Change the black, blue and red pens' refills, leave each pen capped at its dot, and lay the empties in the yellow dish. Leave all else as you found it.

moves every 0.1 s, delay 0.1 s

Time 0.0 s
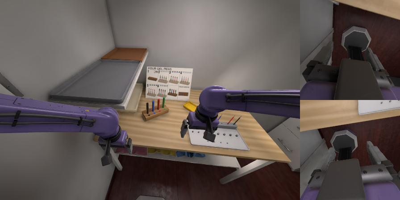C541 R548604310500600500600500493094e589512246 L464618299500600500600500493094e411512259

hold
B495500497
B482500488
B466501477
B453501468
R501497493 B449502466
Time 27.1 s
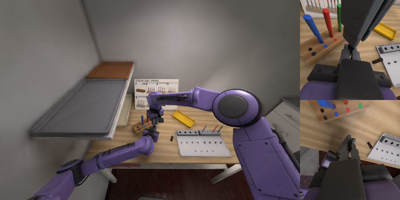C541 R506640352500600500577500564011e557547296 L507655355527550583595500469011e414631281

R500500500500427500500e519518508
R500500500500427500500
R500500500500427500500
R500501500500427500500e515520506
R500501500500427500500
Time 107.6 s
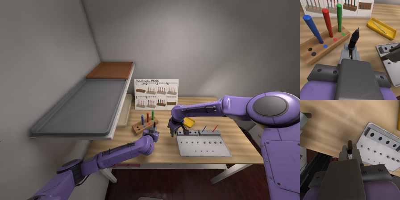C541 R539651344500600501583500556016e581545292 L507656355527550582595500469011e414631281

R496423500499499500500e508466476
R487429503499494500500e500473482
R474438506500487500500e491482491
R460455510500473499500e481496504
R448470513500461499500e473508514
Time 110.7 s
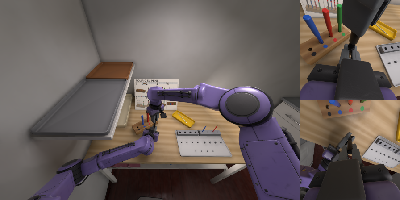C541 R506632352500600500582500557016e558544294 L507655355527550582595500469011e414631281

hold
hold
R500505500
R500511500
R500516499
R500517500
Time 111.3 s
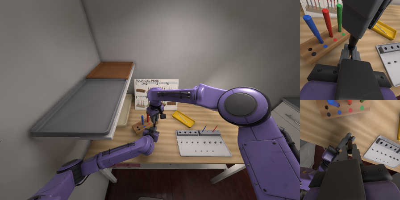C541 R506635352500600500582500557016e557545295 L507655355527550582595500469011e414631281

R500515500
R500512500
R501509500
R501507499
R501503499
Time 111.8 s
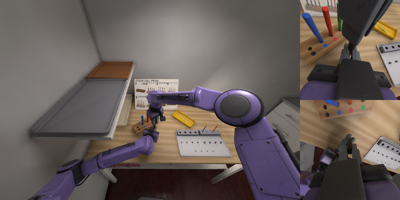C541 R506638352500600500582500557016e557547296 L507657355527551582595500469011e414631281

R500499499
R500497499
R500495499
hold
hold
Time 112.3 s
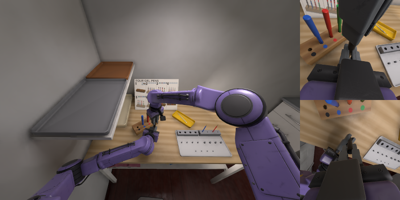C541 R506637352500600500582500557016e557546295 L508655355527550582595500469011e414631281

hold
R500500500
R500502500500500500515
hold
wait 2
R500499500
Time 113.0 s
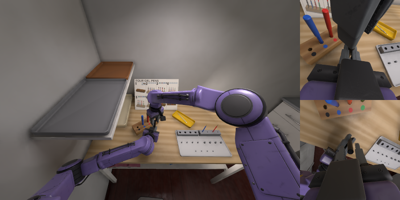C541 R506637352500600500582500557031e557546295 L507656355527550582595500469011e414631281

R500492500
R500483500e504495498 L499500500500499500500
R500470500 L495500501500496500500
R501461500 L490500501500491500500
R500462500 L479500503500480500500
R500469500 L468500504500470500500e516506499
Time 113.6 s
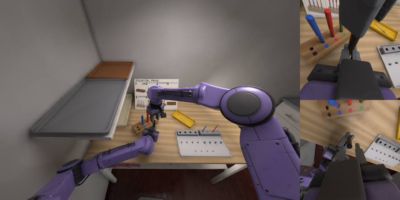C541 R506628352500600500582500557031e558541293 L505655355522550584597500474011e415631281

R500481500 L457500506500460500500e523506502
L452500505500455500500e528505505
L452500504500454500500e529501509
L455499502500457501500e527498511
L465499501500466501500
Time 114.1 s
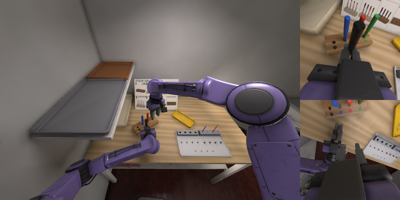C541 R507621352500600500582500557031e559539292 L488656358475550583596500529011e424633283

R500500500 L476499500500476500500
L486500500500486500500
hold
hold
hold
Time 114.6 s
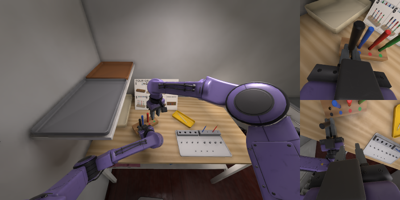C541 R507621352500600500582500557031e559539292 L480656358453550573584500554011e428631285

hold
L496500505
L492500512
L487501521
L484501526
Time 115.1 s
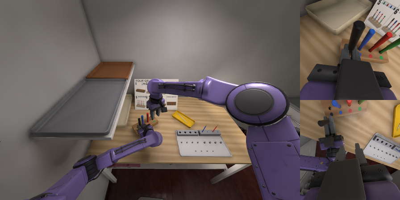C541 R507621352500600500582500557031e559539292 L478656361453550573584500554011e427631286

L484501525e496498501
L486501521e497500500
L491503513
L495505506
L499507502
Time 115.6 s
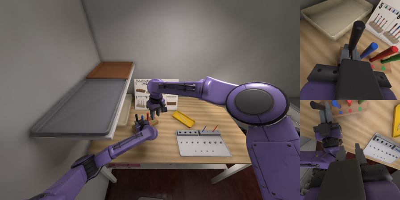C541 R507621352500600500582500557031e559539292 L473657369453550573584500554011e426630286

L500508500
L500509500
L500508500
L500506500
hold
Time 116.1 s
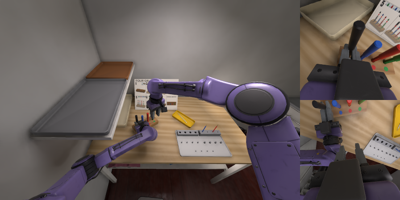C541 R507621352500600500582500557031e559539292 L473660369453550573584500554011e427631286

hold
hold
hold
L501506499
L501512499
L501518499
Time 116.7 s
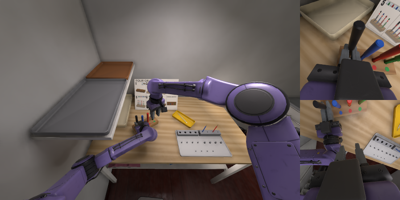C541 R507621352500600500582500557031e559539292 L473661369453550573584500554011e427631285

L501519499
L501514499e505505495
hold
L501502499500500499500
hold
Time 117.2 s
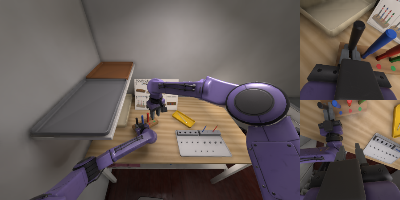C541 R507621352500600500582500557031e559539292 L473667369453550573584500554011e428633284

hold
hold
L501500499500500500515
hold
hold
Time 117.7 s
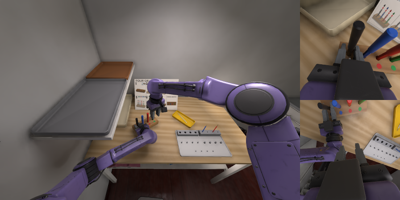C541 R507621352500600500582500557031e559539292 L473667369453549573584500554026e428633283

L500499500
L502499497
L505498492499500499500
L511498484
L518497476
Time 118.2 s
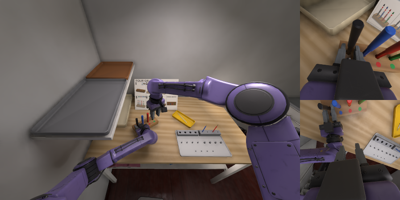C541 R507621352500600500582500557031e559539292 L474667367453550573584500554026e428633283

L527494479
L535490492e528498505
L536488504e535496508
L531490509
L521493508
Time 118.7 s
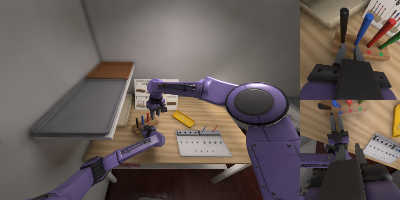C541 R506621352500600500582500557031e558539292 L487664363453551573584500554026e438632285

L511495505
L504498502500500500500
hold
hold
hold
L497505506
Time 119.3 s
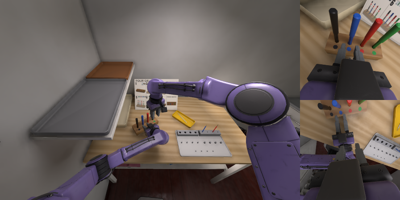C541 R507621352500600500582500557031e559539292 L489662365453550572584500554026e441631286

L493509512
L488513519
L486512523
L486509523501500500500
L487504521
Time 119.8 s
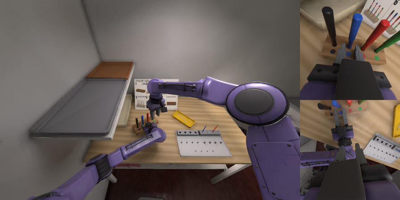C541 R507621352500600500582500557031e559539292 L485667372453550572584500555026e441630287

L491502513
L495500507500500500474e500501499
hold
hold
hold
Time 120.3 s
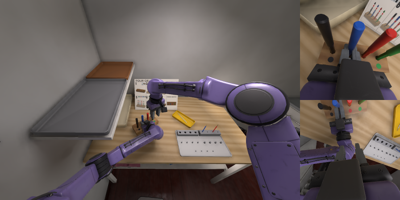C541 R507621352500600500582500557031e559539292 L483667376453550573584500555011e441630287

L501499500
L501492500
L501483500
L501472500
L503467497e494494506
L512472484e498497503
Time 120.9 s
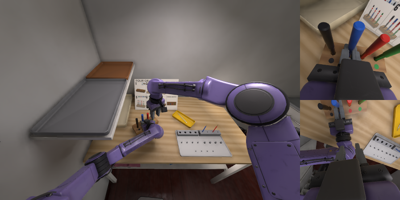C541 R507621352500600500582500557031e559539292 L483661375452550572584500555011e439629289

L523482469500502500500e501502497
L531493462500512500500e492508491
L534498465500524500500e479513486
L534500472500538500500e463514482
L534501477500546500500e452510481
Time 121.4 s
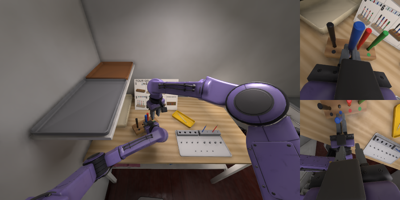C541 R506621352500600500582500557031e558540292 L493655364465550579592500540011e433632286

L534501480500550500500e448504482
R500501500 L533500480500548500500e451499486
R501507500 L527500483500539499500e460496490
R501514500499500500500 L519500486500529499500e471495494
R501520500 L511500492500517499500e483496496
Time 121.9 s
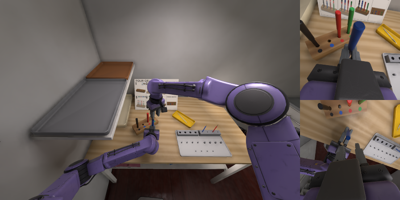C541 R507622353500600500582500557031e559540293 L506655356518550585598500479011e416632281

R500521500
R500515500
hold
hold
hold
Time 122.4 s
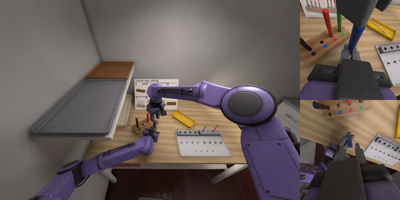C541 R507629352500600499582501557031e558543294 L508655355527550582595500469011e414631280

hold
R500506500
R501511499
R501517499 L500500500
R500519500501500500500
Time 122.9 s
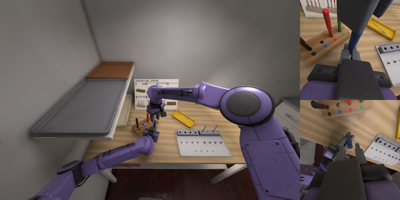C541 R507632352500600499582500557031e558544294 L508655355527550582595500469011e414631280

R500520500
R500518500
hold
R500505500
hold
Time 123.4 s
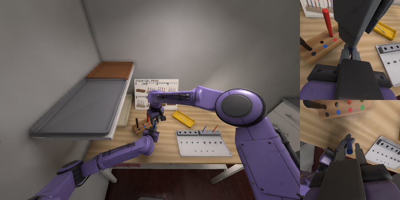C541 R507638352500600500582500557031e557546295 L508656355527550582595500469011e414631280

hold
R500500499500500500469
hold
hold
hold
